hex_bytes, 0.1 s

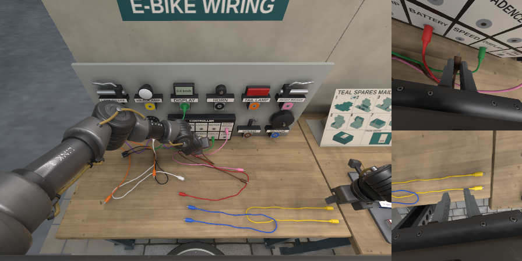R 489 642 196, -1 100 10, 99 0 10, 28. L 27 735 492, 23 82 52, 96 -28 2, 14. Base. Head 0 52. Camera 1595, 0 78 62, 100 0 0

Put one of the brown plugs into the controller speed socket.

800800800800800800BE281F7F182D7F080B811FFF800800800800800
